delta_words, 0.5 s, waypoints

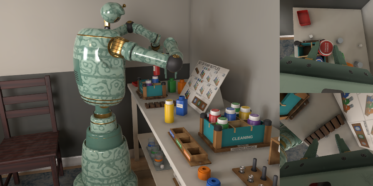R 191 334 1570, 0 100 0, 98 0 -21, 52. L 119 264 1913, 6 81 58, 99 0 -10, 41. Base. Camera 1325, -1 27 96, 100 4 0

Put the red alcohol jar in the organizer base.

R right 0 L left 29 down 14 near 2 ccw 8 close 6 B500500500
